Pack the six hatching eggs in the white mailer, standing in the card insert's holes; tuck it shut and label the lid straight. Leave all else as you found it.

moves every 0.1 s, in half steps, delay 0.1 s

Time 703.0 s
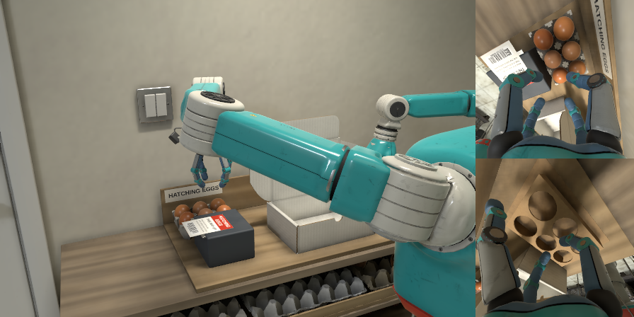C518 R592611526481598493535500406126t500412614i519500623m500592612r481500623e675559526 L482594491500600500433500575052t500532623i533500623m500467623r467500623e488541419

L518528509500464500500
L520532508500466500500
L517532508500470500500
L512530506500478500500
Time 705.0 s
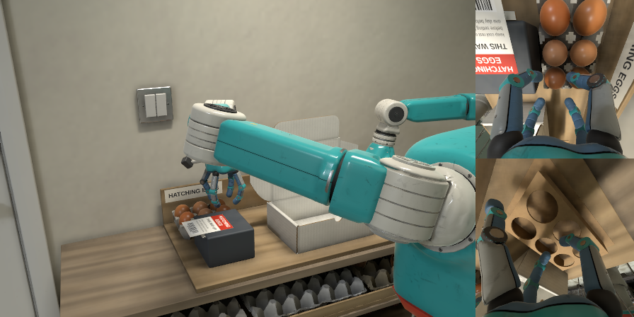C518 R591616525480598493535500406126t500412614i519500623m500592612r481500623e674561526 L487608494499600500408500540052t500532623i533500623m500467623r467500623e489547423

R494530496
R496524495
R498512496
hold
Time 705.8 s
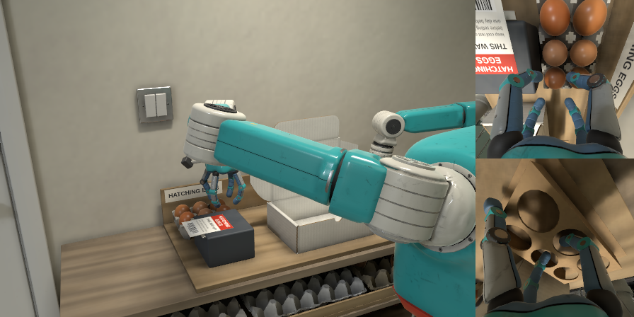C518 R590622525480598493535500406126t500410614i518500623m500592612r482500623e672565526 L487608494499600500408500540052t500532623i533500623m500467623r467500623e489547423

Ri492500500r508500500
Rt500492494i491500498r509500498
Rt500497498
Rt500500501
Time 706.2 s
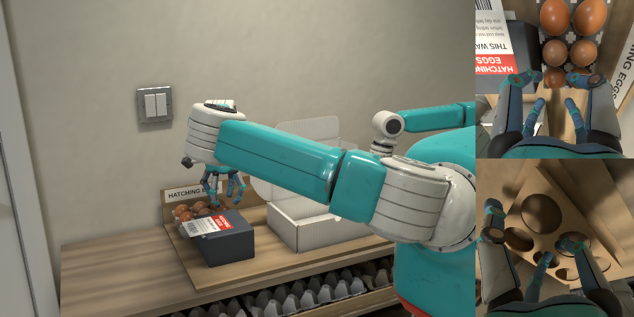C518 R590622525480598493535500406126t500409613i509500623m500592612r491500623e672565526 L487608494499600500408500540052t500532623i533500623m500467623r467500623e489547423

Rt500502502
Rt500502501r501500500
Rt500502501i499500500
Rt500501500
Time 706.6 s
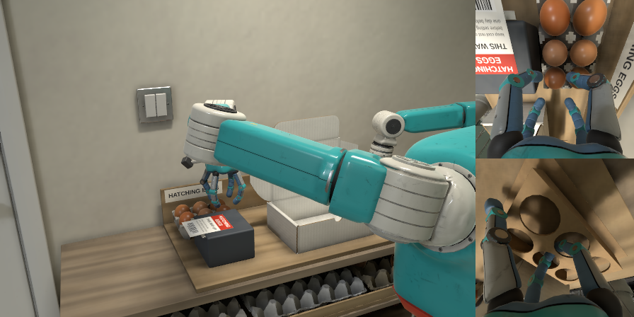C518 R590622525480598493535500406126t500411614i506500622m500592612r494500622e672565526 L487608494499600500408500540052t500532623i533500623m500467623r467500623e489547423

Rt500499500
hold
hold
R504482500t500502500
R508462503
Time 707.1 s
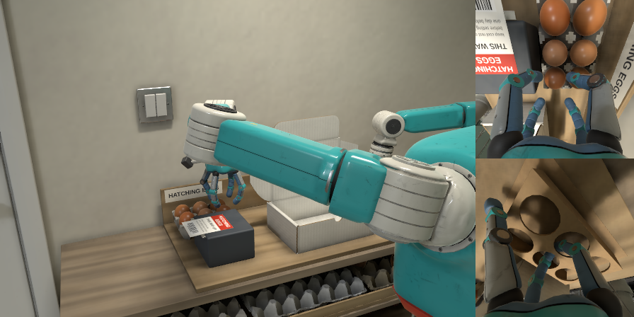C518 R590622525481598493535500406126t500410614i506500623m500592612r494500623e672565526 L487608494499600500408500540052t500532623i533500623m500467623r467500623e489547423

R511446504t500501500
R512442503t500499499
R510450502
R507464501
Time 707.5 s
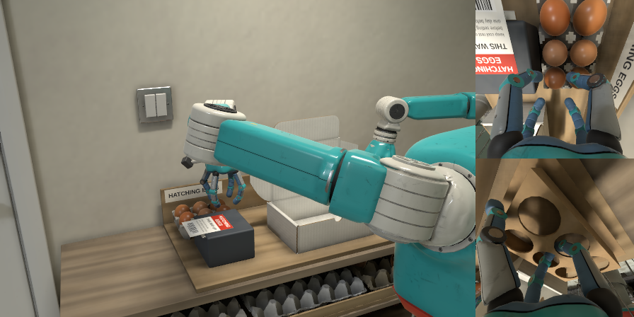C518 R592611526480598493535500406126t500412614i506500623m500592612r494500623e674560526 L487608494499600500408500540052t500532623i533500623m500467623r467500623e489547423

R504478500t500499500
hold
hold
hold
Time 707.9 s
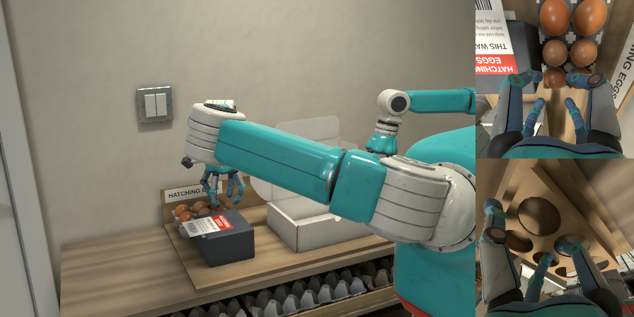C518 R593608526480598493535500406126t500410614i506500623m500592612r494500623e675558526 L487608494499600500408500540052t500532623i533500623m500467623r467500623e489547423

R506490488500506500500e506486499
R510480480500514500500
R516470468500522500500
R518466458500528500500
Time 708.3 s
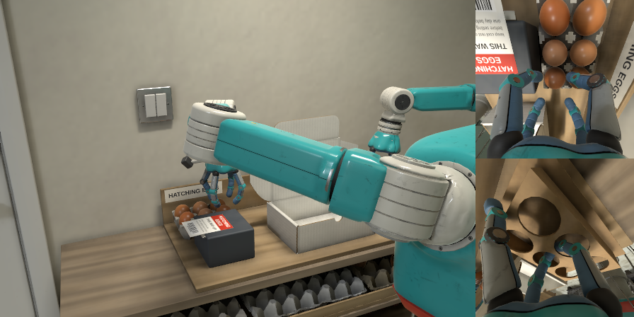C518 R594605523480598494528500404126t500410614i506500623m500592612r494500623e676555526 L487608494499600500408500540052t500532623i533500623m500467623r467500623e489546423

R515464453500532500500
R512466450500534500500 L501496497
R507470450500536500500
R502474453500536500500
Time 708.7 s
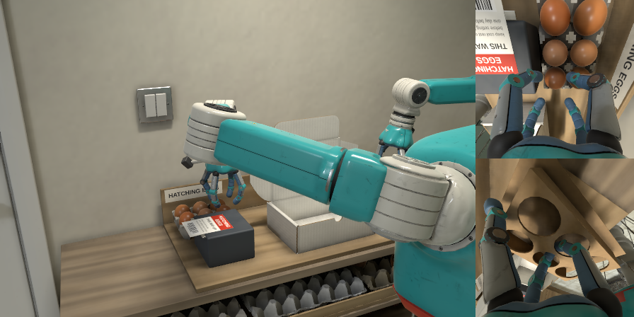C518 R597599513479598500504500400126t500410614i506500623m500592612r494500623e679551525 L487608494499600500408500540052t500532623i533500623m500467623r467500623e489546423

R495480452499536498500
R489482454499536498500
R483486455500536500500
R480490458500536500500e457476494
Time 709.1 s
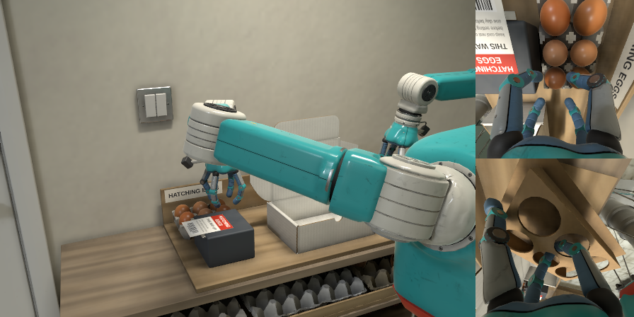C518 R595595503480598505476501403126t500410614i506500623m500592612r494500623e675546525 L487608494499600500408500540052t500532623i533500623m500467623r467500623e489546423

R475492461500536500500e450480493
R468494464500536500500e443486492
R463498469500536500500
R458500471500536500500
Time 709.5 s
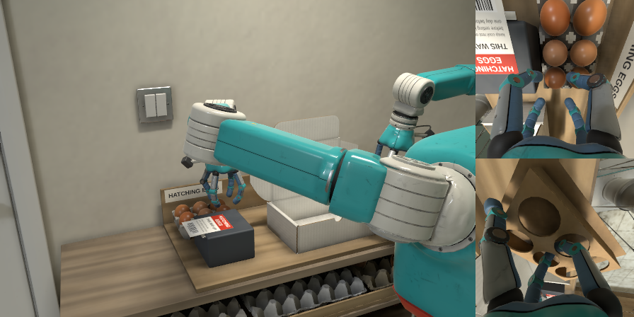C518 R590594496483598510454501411126t500410614i506500623m500592612r494500623e664542523 L487608494499600500408500540052t500532623i533500623m500467623r467500623e489546423

R450502475500536500500
R444504480500536500500
R439506484500536500500
R432508488502536499500
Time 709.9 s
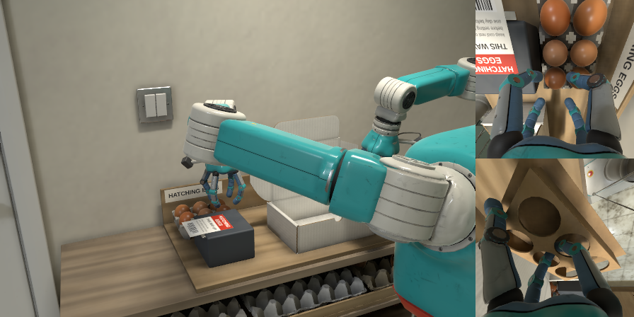C518 R577595491487598515429501430126t500410614i506500623m500592612r494500623e649541519 L487608494499600500408500540052t500532623i533500623m500467623r467500623e489546423

R424510494502536499500
R420512500501534502500
R421512506501532502500
R426510508501528502500
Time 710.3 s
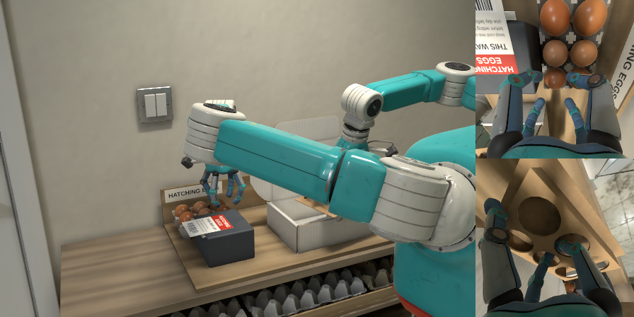C518 R560598490492598519412502452126t500410614i506500623m500592612r494500623e632542512 L487608494499600500408500540052t500532623i533500623m500467623r467500623e489546423

R446506508500520500500
R465504506500514500500
R481500502
hold
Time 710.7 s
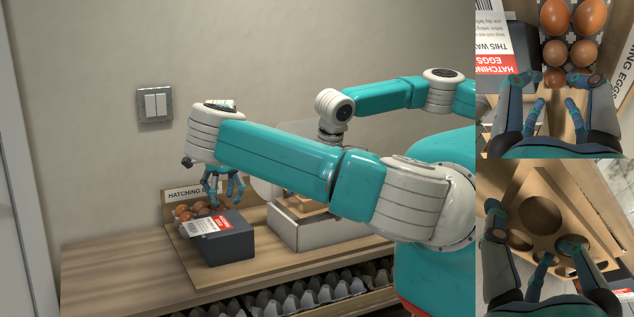C518 R549600492495598519406502465126t500410614i506500623m500592612r494500623e621545504 L487608494499600500408500540052t500532623i533500623m500467623r467500623e489546423

hold
hold
hold
R504504509503498501500
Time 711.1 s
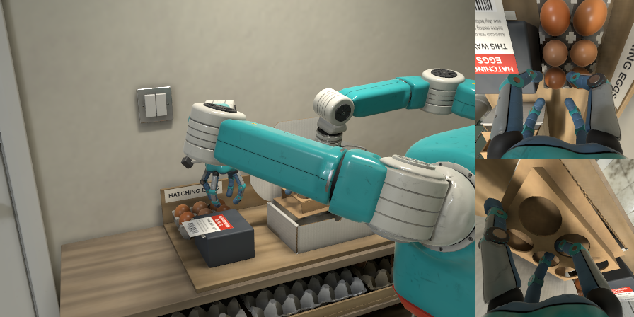C518 R549600492495598519406502465126t500410614i506500623m500592612r494500623e621545504 L487608494499600500408500540052t500532623i533500623m500467623r467500623e489546423

R506510517
R506514513
R502516504500498500500
R496514495
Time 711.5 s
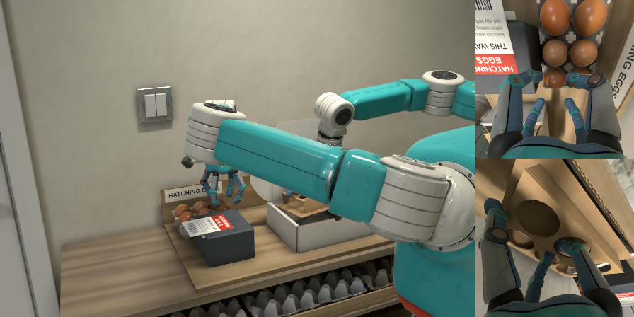C518 R550603495494598520407502464126t500410614i506500623m500592612r494500623e622547505 L487608494499600500408500540052t500532623i533500623m500467623r467500623e489546423

R490512494e489500490
R493514494e492502493
R498520496
R504524498500500504500
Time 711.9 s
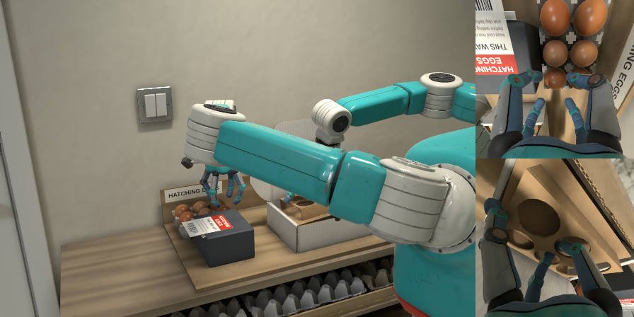C518 R548607494494598520407502463126t500410614i506500623m500592612r494500623e620548504 L487608494499600500408500540052t500532623i533500623m500467623r467500623e489547423

R508528498498500505500
R508536498497500504500
R504540498499500503500
R504538498
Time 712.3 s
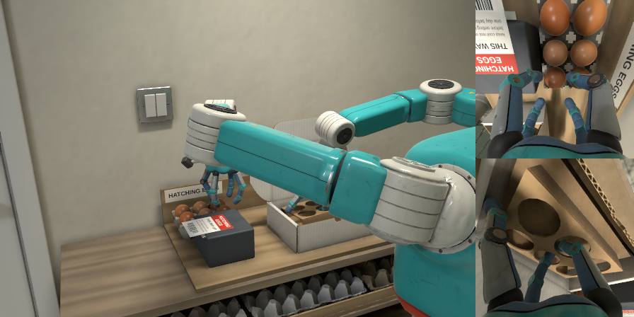C518 R549615494491598519407499463126t500410614i506500623m500592612r494500623e622552506 L487608494499600500408500540052t500532623i533500623m500467623r467500623e489547423

R504530498502500499500
R504520498t500499499
R501512497t500497498
R502506499t500499499
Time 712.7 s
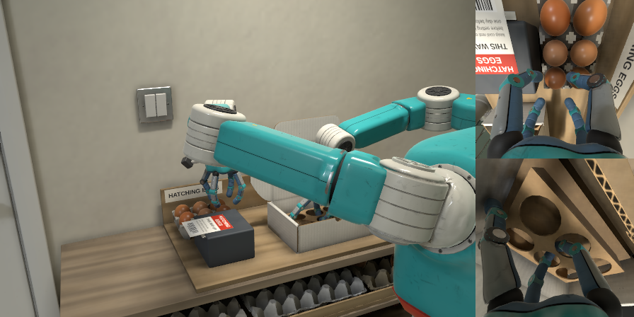C518 R550621494492598520407500463126t500410614i506500623m500592612r494500623e622556506 L487608494499600500408500540052t500532623i533500623m500467623r467500623e489547423

R502502499
hold
Rt500501500
Rt500501501
hold
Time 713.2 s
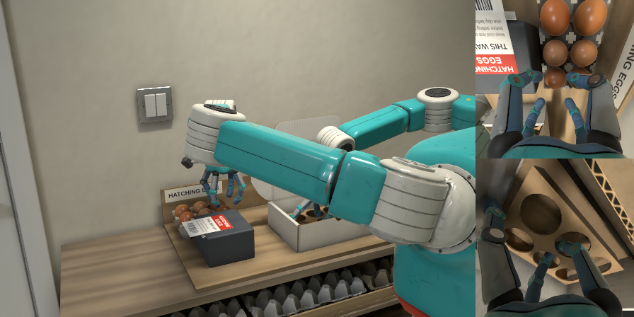C518 R550622494492598520407500463126t500410613i506500623m500592612r494500623e622557506 L487608494499600500408500540052t500532623i533500623m500467623r467500623e489547423

Rt500509506i508500500r492500500
Rt500501500
Rt500499499i508500500r492500500
Rt500492494i510500501r490500501
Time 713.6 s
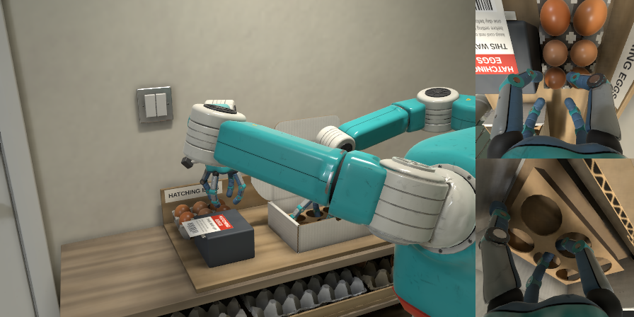C518 R550622494492598520407500463126t500413616i512500622m500592612r489500622e622557506 L487608494499600500408500540052t500532623i533500623m500467623r467500623e489547423

Rt500495497
Rt500499500
Ri502500500
Rt500503502
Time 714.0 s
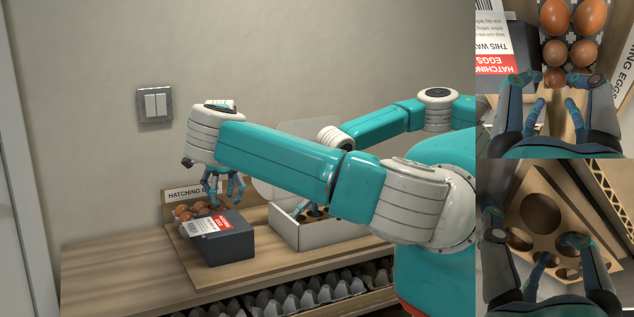C518 R550622494492598520407500463126t500408612i520500623m500592612r481500623e622557506 L487608494499600500408500540052t500532623i533500623m500467623r467500623e489547423

Rt500503502
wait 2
Rt500501500 L502510499
L503522501501498497500
L503526501
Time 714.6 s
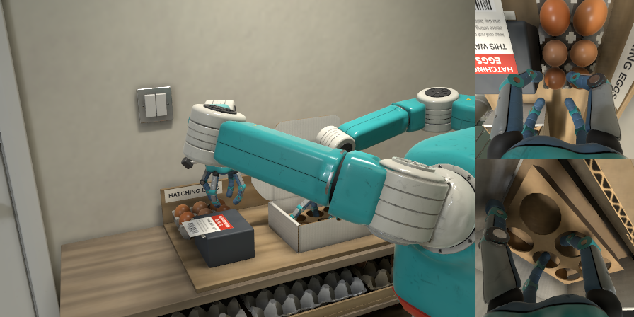C518 R550622494492598520407500463126t500412615i520500623m500592612r480500623e622557506 L487609494499600500408500540052t500532623i533500623m500467623r467500623e489547423

L501526502
L503522501
Rt500499500 L501522497
L501524497i499500500
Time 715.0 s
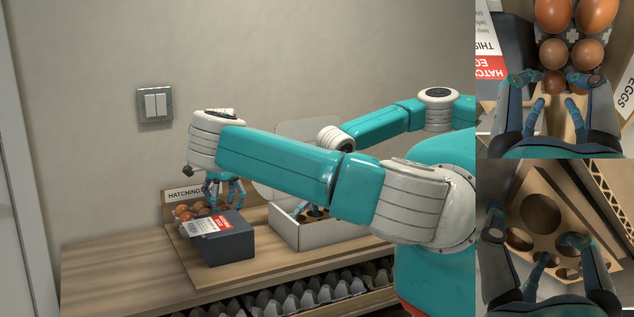C518 R550622494492598520407499463126t500412615i520500623m500592612r480500623e622557506 L488613495500600500408500539052t500532623i534500623m500467623r467500623e489550424

hold
L500522496i498500501
Li497500501
Rt500498498 Lt500496500m500505500r505500500
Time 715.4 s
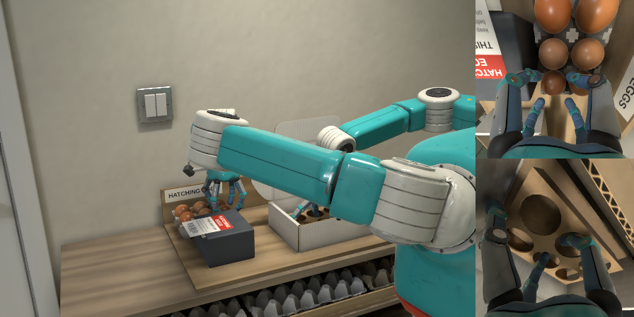C518 R550622494492598520407499463126t500411615i520500623m500592612r480500623e622557506 L488613495499600499408500540052t500532623i534500623m500467623r467500623e490550425

Lt500489500i489500500m500511500r511500500
Rt500498499 Lt500490500m500508500
R500498500t500501501 Lt500495500i489500500m500506500r506500500
Rt500500501 Lt500498499i496500499m500504498r504500498
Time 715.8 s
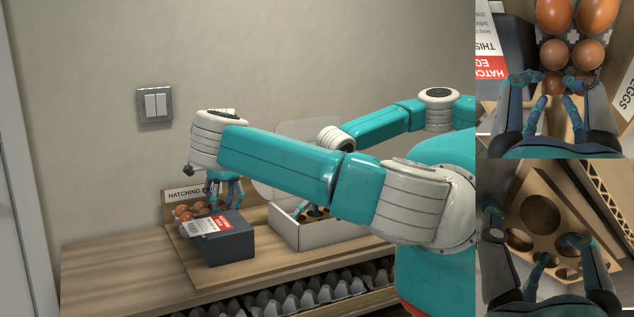C518 R550622494492598520407499463126t500409613i520500623m500592612r480500623e622557506 L487613495499600498408500540036t500524623i532500623m500474624r475500624e490550425

Lt500495498i490500497m500510496r509500496
Lt500492498m500511497r510500497
Lt500491497i493500498m500512496r509500497
R501494497 Li493500498m500512496r509500497
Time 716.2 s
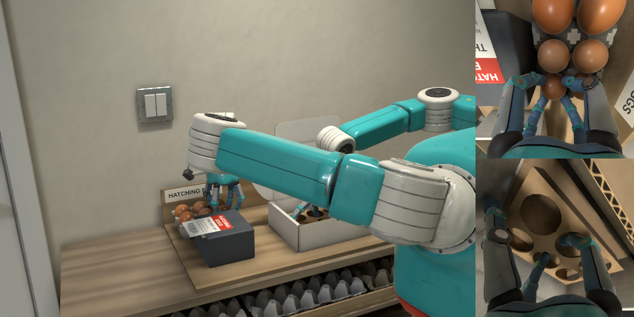C518 R550622494492598520407499463126t500410614i520500623m500592612r480500623e622557506 L487616495500600500408500540033t500523623i526500622m500477623r479500622e489551424

R502482495
R503462492
R506438490498502501500 L503496496
R513420490496506502500e513450505 L504490498
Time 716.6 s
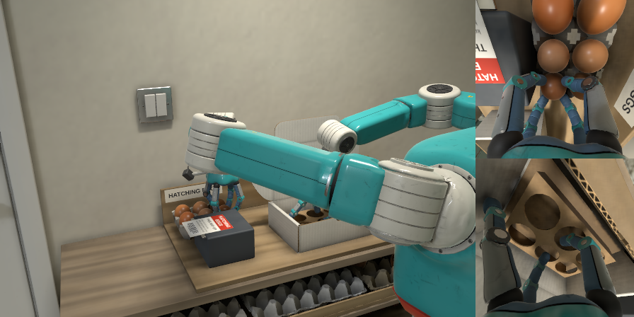C518 R550616493492598520407499463126t500410614i520500623m500592612r480500623e622555506 L487615495500600500408500540033t500523623i525500622m500477623r479500623e489551424

R525410497491516504500e530452517 L504482498
R536410505484524508500e547464529 L504474498
R544408513481528511500e560464533 L502462499
R544410514479530512500e563462530 L501450497
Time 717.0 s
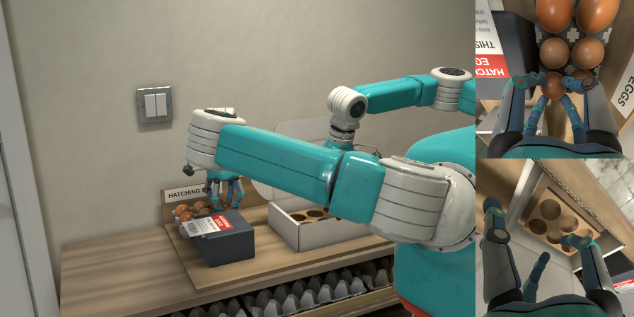C518 R556597493489599512403492477126t500410614i520500623m500592612r480500623e629545510 L488612495501600500408501540033t500523623i525500622m500477623r479500623e489549424

R545408516479530512500e564468527 L504430485
R547406520479530512500e565472525 L511414472m501512496
R547414524480530509500 L522414458m501512496
R548418531480530509500 L533416449m501512496
